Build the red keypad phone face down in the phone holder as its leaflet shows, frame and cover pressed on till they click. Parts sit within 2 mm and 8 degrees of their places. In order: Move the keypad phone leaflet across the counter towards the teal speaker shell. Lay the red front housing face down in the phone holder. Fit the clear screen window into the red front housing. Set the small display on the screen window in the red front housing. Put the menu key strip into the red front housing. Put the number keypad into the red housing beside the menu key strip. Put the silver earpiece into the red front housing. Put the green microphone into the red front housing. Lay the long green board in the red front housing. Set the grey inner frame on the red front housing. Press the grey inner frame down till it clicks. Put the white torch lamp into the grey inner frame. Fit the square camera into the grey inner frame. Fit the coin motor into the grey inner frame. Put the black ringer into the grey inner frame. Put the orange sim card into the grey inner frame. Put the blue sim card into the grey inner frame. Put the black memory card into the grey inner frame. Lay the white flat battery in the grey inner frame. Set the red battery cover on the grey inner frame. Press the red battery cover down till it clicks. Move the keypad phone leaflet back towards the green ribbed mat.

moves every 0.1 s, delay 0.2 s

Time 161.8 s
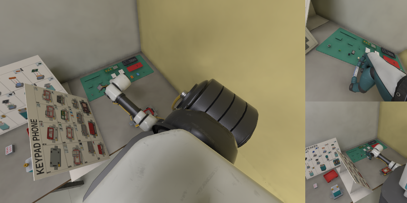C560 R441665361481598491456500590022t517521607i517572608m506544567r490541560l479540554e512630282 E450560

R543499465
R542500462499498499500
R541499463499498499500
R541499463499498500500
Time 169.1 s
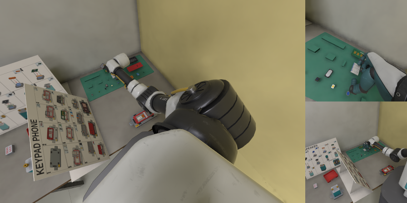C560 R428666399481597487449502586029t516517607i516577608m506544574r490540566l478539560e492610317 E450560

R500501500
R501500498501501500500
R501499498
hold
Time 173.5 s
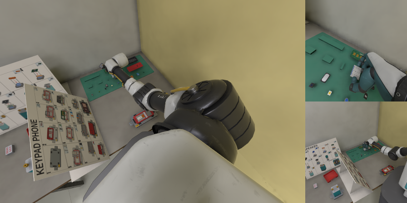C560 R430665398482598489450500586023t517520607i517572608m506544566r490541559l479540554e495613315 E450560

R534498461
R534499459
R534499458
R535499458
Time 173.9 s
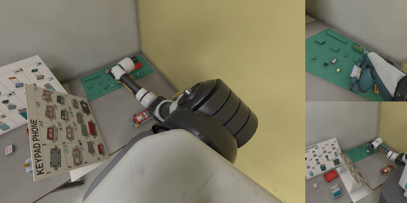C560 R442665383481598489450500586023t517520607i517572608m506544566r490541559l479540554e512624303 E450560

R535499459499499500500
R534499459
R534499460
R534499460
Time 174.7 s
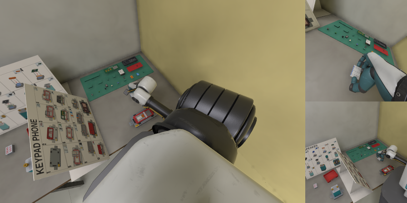C560 R469665351481598489449500586023t517520607i517572608m506544566r490541559l479540554e551626279 E450560

R532499462
R531499463500499499500
R525500469
R518501477
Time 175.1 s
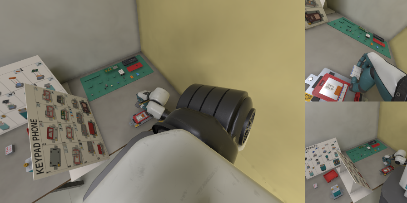C560 R485665333482598489449500586023t517520607i517572608m506544566r490541559l479540554e568617266 E450560

R510502487
R503503495
R499502499499500500500
hold
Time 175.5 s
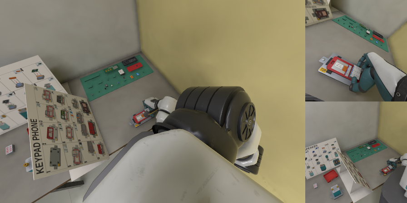C560 R490665327482598489448500586023t517520607i517572608m506544566r490541559l479540554e573612260 E450560

hold
hold
hold
hold
R497500501
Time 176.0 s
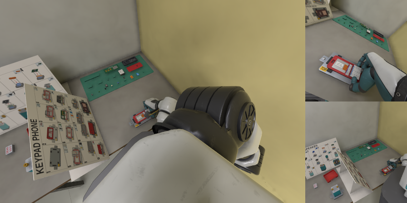C560 R490666326482598488448501586023t517520607i517572608m506544566r490541559l479540554e573612260 E450560

hold
Rt499503499i501495498
hold
hold
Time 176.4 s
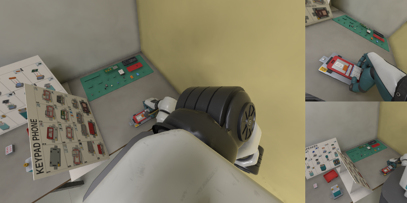C560 R490666327482598488448501586023t517520607i517572608m506544566r490541559l479540554e573613261 E450560

hold
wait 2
R498501500499500502500
R498503500498501505500
R499504500
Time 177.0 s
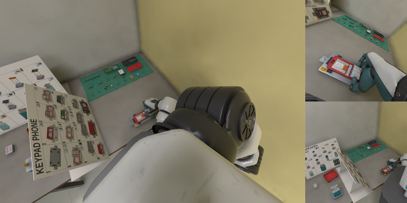C560 R490666327482598488448501586023t516520607i517572608m506544566r490541559l479540554e573612261 E450560

R499503500
hold
hold
hold
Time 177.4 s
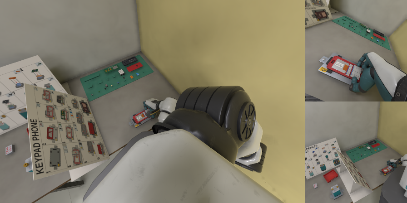C560 R490668327477596487449500586023t516520607i517572608m506544566r490541559l479540554e575611262 E450560

hold
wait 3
R498499499500501500500
hold
R498499500
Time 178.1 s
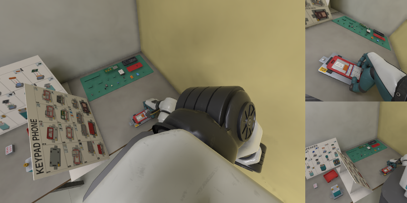C560 R490668327477596487450500586023t516520607i517572608m506544566r490541559l479540554e574612261 E450560

hold
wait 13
Rt500501499i501498499
Rt500500501i500499500
Rt500498500i500502500
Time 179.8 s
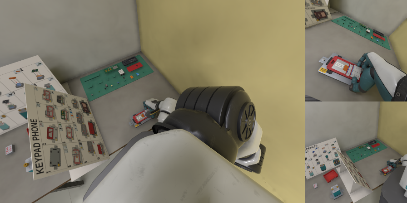C560 R490668327477596487450500587023t516520607i517572608m506544566r490541559l479540554e574612261 E450560

Rt499496500i499504500
hold
Rt499498500
R499497499
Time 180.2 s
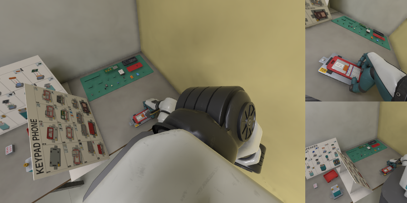C560 R490668327477596487450500587027t516518607i517575608m506544566r490541559l479540554e574612261 E450560

R499492499
R498491500t501500500m500500502r500500502l500500502
R498494500t501501500m500500505r500498503
Rm500500506r500498503
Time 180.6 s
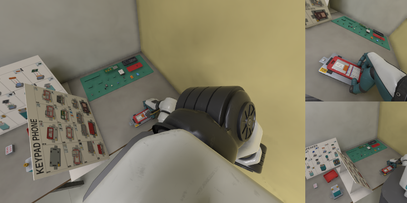C560 R490666327477596487450500587028t515517607i516576608m506544566r490541559l479540554e575611262 E450560

Rm500500505r500499503l500500502
hold
Rr500500502l500500502 B499500504
Rm500500501r500500502 B497501517
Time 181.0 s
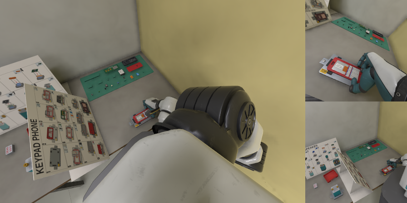C560 R490666327477596487450500587027t516518607i516576608m506543573r490540563l478540557e575611262 E450560

Rl500500501 B494502535
Rl501499502 B492503552
B490503562
B489503566
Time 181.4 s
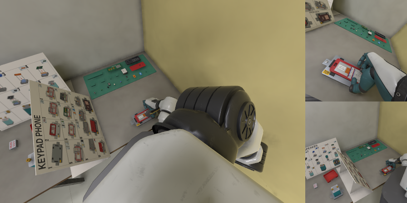C560 R490666326477596487450500587027t516518607i516576608m506543574r490540566l478540559e576611262 E450560

B489503564
B491502556
B493502542
B496501524
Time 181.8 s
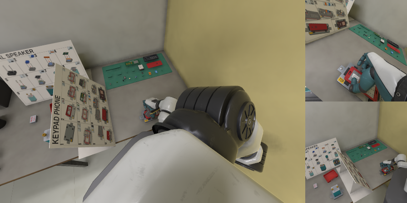C560 R490666327477596487450500587027t516518607i516576608m506543574r490540566l479539560e575611264 E450560

hold
hold
hold
hold
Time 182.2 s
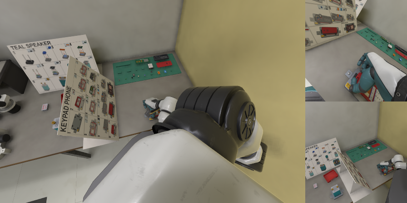C560 R490666327477596487450500587027t516518607i516576608m506543574r490540566l479539560e575611262 E450560

hold
R491499509500502500500t501512500i501488500
R482499519500503499500t500503499i500498499l500500499
R473499530500505499500t500503499i500498499m500500497r500501498l500500498
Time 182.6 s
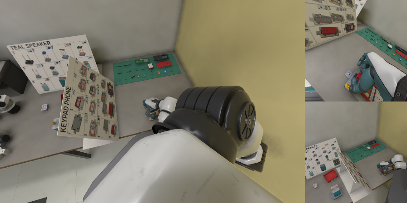C560 R490666327477596487450500587026t516518607i516575608m506543574r490540566l479539560e574612263 E450560

R469499536500506499500t501505500i501495500m500500501r500501500l500499500
R467498539500506499500t501507500i500495500m500500501l500500501
R467498538501506499500t501502500i501495500
R466498538501507499500t500501500i500497500
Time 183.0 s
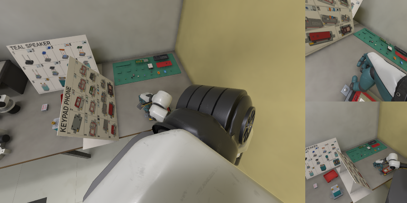C560 R479666340477597488457501590014t517526607i517568608m506543574r491540565l479539559e558623271 E450560

R466499538501507499500
R466498539501507499500t500502500
R467499539501506499500t500500499i500497499m500500499l500500499
R466498539500507499500t500501500i500499500m500501500l500499500
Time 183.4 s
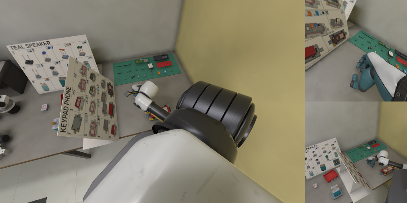C560 R466666356477597491465501594010t517529607i518564608m506543574r490541566l479539560e538629281 E450560

R467498538500507499500t500501499i500498499m500500499l500500499
R467498539501507499500t501501500i500501500m500500501l500500501
R467498538501506499500
R467498537501506499500
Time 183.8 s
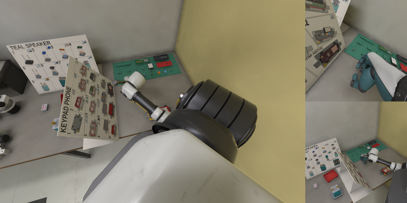C560 R452666373478597492474502597008t517530606i518562607m506544573r490541566l479539559e518629293 E450560

R470498535501506499500
R478502526501505499500
R486506516
R495506506501502500500
